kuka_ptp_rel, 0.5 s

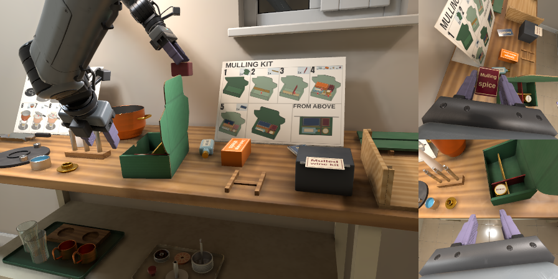R joints 28 38 -123 116 27 -38 -147, 102 5 131, 19 60 -78, 89 -44 -12, 50. L joints 42 89 -84 127 -16 -14 -105, 378 307 286, 48 -39 -79, -55 -83 8, 49. Torso joints 782. Base. Camera 137 -738 336, 28 91 -30, 95 -31 -6

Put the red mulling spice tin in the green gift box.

L: PTP_REL {A1 -11.57, A2 -2.52, A3 -9.73, A4 7.40, A5 21.21, A6 -11.37, A7 -9.84}
L: GRIP(45.0)
